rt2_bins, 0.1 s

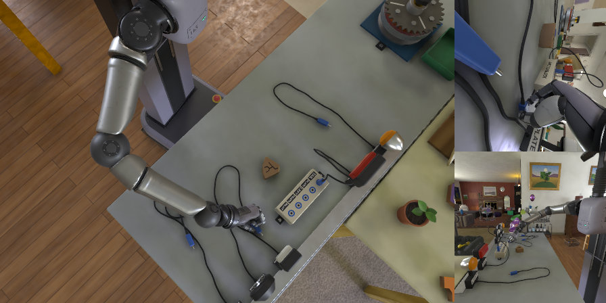R 569 -339 867, 62 -18 -77, 28 96 0, 4, tips 13 26 104, 13 48 105, 6 36 61, -8 33 54. Base. Camera 525 -453 1937, -14 23 -96, 82 57 1

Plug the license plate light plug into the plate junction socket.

0 128 128 130 129 129 126 255 128 128 128 128 128 128 128 128 127 128 128 128 128 128 128
